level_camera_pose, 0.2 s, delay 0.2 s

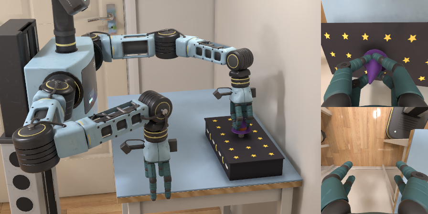R -28 738 1216, 0 100 0, -15 0 99, 95, tips 19 -56 131, 19 55 131, -19 55 131, -19 -55 131. L 248 758 1600, 4 99 -14, -15 14 98, 0, tips 22 2 129, 19 -12 128, -19 1 127, -19 7 129. Base. Camera 861, -1 39 92, 100 3 0
R493685554500600500485500599095t500500500i500500500m500500500r500500500 L562689650504599486485514598000t500500500i500500500m500500500r500500500 B500500500

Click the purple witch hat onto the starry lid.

Ri500501500m500501500 L562692650505599485485515598000t494487493i506530479m500525480r500472480
